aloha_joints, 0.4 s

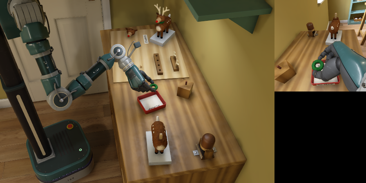R joints -3 33 -1 115 -22 -93 131, 469 -440 107, 66 -27 -70, -37 -93 1, 24, tips 15 16 125, 15 66 126, 6 44 68, -10 42 60, -22 40 54. Torso joints 821. Base. Camera -16 -1207 1028, 32 61 -72, 88 -47 0
[-0.058, 0.569, -0.012, 2.004, -0.387, -1.627, 2.280, 0.25, 0.015, 0.016, 0.125, 0.015, 0.066, 0.126, 0.006, 0.044, 0.068, -0.010, 0.042, 0.060, -0.022, 0.040, 0.054, 0.821, 0.000, 0.000, 0.000]

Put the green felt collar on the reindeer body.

[-0.174, 0.673, 0.245, 2.023, -0.235, -1.599, 2.236, 0.09, 0.016, 0.022, 0.124, 0.016, 0.060, 0.125, 0.006, 0.044, 0.067, -0.011, 0.042, 0.060, -0.021, 0.041, 0.054, 0.820, 0.000, 0.000, 0.000]
